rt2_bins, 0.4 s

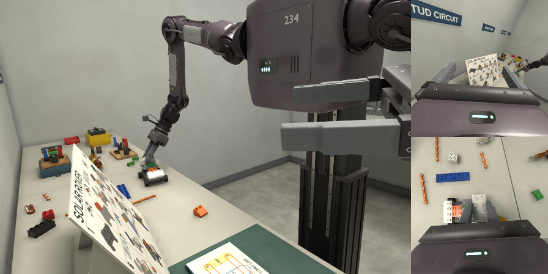R 277 -601 888, 59 -4 -81, -8 -100 -1, 30. L 415 274 1189, 55 -83 -7, -81 -56 16, 110. Base. Camera 625 431 1233, -52 -82 -25, -84 55 -6

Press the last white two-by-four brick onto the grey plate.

0 128 130 126 128 128 128 255 128 128 128 128 128 128 0 128 128 128
